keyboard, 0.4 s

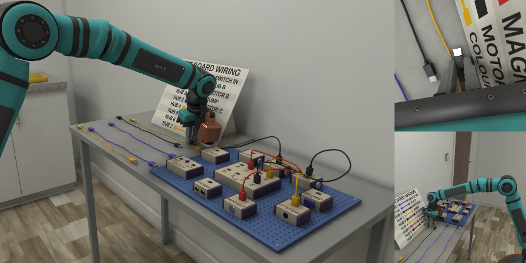R -20 422 1189, -14 97 22, 85 0 53, 14. Camera 1199, 0 31 95, 100 0 0

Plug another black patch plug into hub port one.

> d1 r19 s1 x14
